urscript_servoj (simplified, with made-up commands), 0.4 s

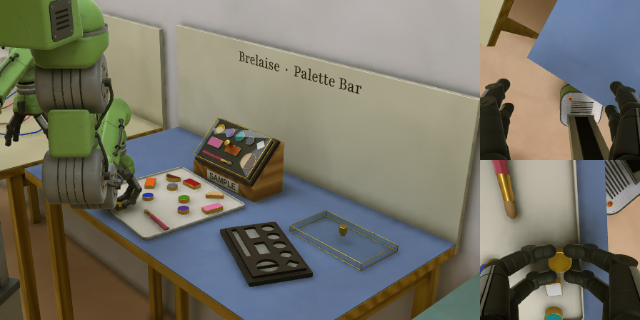R joints -19 -17 64 60 129 136 10, 462 -70 9, 0 0 -100, -74 68 0, 8, tips 18 -12 132, 18 12 132, -18 12 132, -18 -12 132. L joints 5 11 68 29 53 -139 138, 586 244 107, 0 0 -100, 0 -100 0, 126, tips 18 74 147, 18 -74 147, -18 -74 147, -18 74 147. Torso joints 752. Base. Camera -905 -784 772, 89 25 -38, 27 -96 1
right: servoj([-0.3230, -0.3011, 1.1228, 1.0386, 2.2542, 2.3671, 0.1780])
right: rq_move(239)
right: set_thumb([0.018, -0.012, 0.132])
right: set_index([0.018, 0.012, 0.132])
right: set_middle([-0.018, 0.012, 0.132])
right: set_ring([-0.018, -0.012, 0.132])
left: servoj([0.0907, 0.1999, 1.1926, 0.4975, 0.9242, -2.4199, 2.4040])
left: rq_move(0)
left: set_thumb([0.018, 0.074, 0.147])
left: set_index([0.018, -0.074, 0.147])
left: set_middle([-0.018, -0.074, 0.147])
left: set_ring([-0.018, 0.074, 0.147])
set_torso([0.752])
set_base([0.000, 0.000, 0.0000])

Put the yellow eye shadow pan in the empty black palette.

right: servoj([-0.3232, -0.3067, 1.1445, 1.0334, 2.2389, 2.3886, 0.1629])
right: rq_move(255)
right: set_thumb([0.018, -0.011, 0.130])
right: set_index([0.018, 0.007, 0.129])
right: set_middle([-0.018, 0.007, 0.129])
right: set_ring([-0.018, -0.007, 0.128])
set_base([0.000, 0.000, -0.0001])
